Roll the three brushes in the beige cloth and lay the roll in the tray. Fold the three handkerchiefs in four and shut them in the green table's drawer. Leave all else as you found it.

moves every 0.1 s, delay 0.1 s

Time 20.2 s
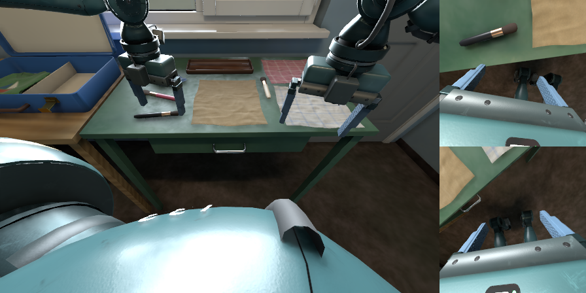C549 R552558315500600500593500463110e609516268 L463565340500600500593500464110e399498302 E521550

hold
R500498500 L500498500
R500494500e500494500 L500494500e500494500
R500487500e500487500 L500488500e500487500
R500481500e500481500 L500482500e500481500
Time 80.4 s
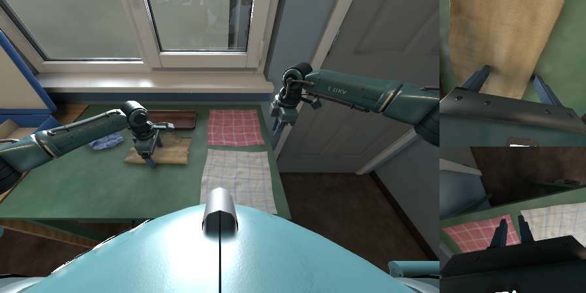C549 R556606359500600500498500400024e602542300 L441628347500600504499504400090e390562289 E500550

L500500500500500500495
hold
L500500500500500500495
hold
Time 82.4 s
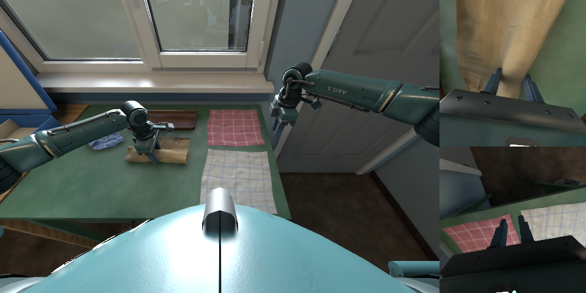C549 R556606359500600500498500400024e602542300 L441628346500600504499504400041e390562289 E500550

L500500500500500500495
hold
L500500500500500500495
hold
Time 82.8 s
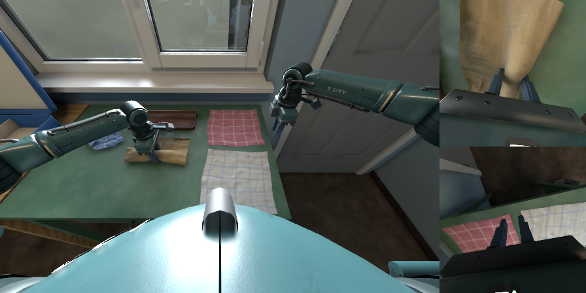C549 R556606359500600500498500400024e602542300 L441628347500600504499504400032e390562289 E500550

L500501500500500500495
hold
L500501500500500500495
hold
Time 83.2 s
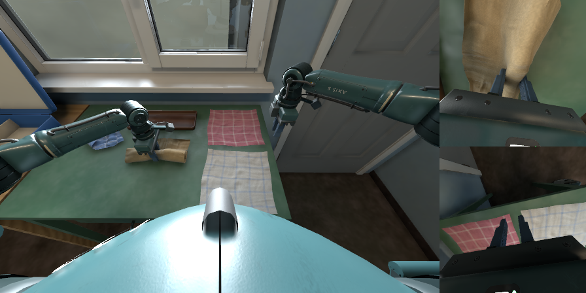C549 R556606359500600500498500400024e602542300 L441627347500600504499504400029e390562289 E500550

hold
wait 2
L500498499
L500492499
L500482501501500500505e496489501
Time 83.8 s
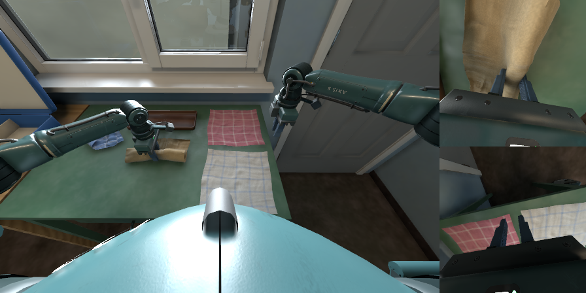C549 R556606359500600500498500400024e602542300 L441627346500600504498504400028e390562289 E500550

L499474502502500500505
L499469502502500500505
L499468503503500500505
L498468506504500500505
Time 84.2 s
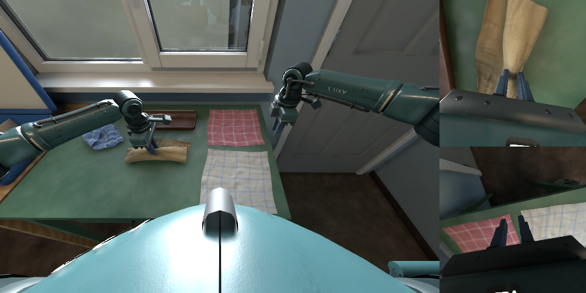C549 R556606359500600500498500400024e602542300 L440616347500600507498507400016e388556289 E500550

L498476506503500500505
L499488504502500500505
L500498501501500500505
L500500500500500500505
